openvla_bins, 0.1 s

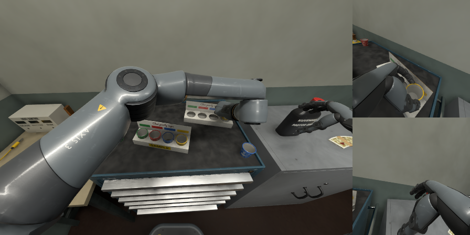R 481 4 443, -18 26 95, 45 -84 31, 88, tips 16 -6 123, 28 99 124, 6 99 125, -17 98 121. L 251 -31 580, 48 18 86, 79 34 -51, 25, tips 16 -16 124, 26 -71 125, 6 -44 68, -13 -42 60. Camera 464, 0 -73 -69

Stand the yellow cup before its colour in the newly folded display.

128 128 128 128 128 128 233 128 128 128 128 128 128 128 128 128 128 128 128 128 132 133 128 128 128 26 128 128 128 128 128 128 128 128 128 128 128 128
